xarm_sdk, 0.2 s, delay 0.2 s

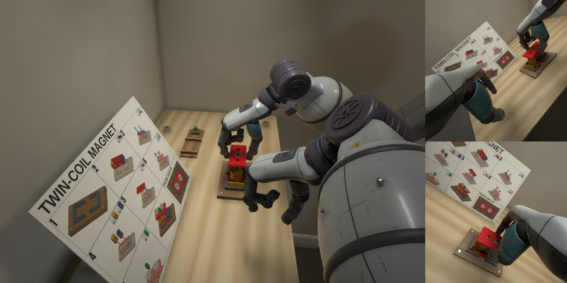R 631 -188 102, 0 1 -100, 99 15 0, 26, tips 22 26 153, 22 89 155, 9 56 79. L 520 59 153, 1 0 -100, -98 18 -1, 29, tips 22 -24 154, 22 -92 155, 9 -54 92. Base. Camera 523 478 570, 22 -81 -54, -96 -27 0
right.set_servo_cartesian([631.5, -188.3, 102.2, 179.7, -0.5, 98.5])
right.set_gripper_position(185)
right.move_thumb(21.5, 26.0, 152.9)
right.move_index(22.1, 88.7, 154.7)
right.move_middle(8.9, 55.9, 78.9)
left.set_servo_cartesian([520.3, 58.8, 153.5, -179.7, 0.1, -100.2])
left.set_gripper_position(206)
left.move_thumb(21.8, -23.7, 153.5)
left.move_index(21.7, -91.8, 154.8)
left.move_middle(8.7, -54.1, 92.4)
base.move(0.0, 0.0, 0.0)

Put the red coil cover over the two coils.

right.set_servo_cartesian([631.8, -188.3, 96.3, 179.4, -0.1, 99.0])
right.set_gripper_position(78)
right.move_thumb(22.5, 40.3, 150.2)
right.move_index(24.0, 74.1, 151.9)
right.move_middle(8.9, 55.1, 79.5)
left.set_servo_cartesian([520.1, 59.0, 153.6, -179.7, 0.1, -100.2])
left.set_gripper_position(210)
left.move_thumb(21.9, -23.6, 153.5)
left.move_index(21.5, -91.4, 154.8)
left.move_middle(8.6, -54.7, 91.9)
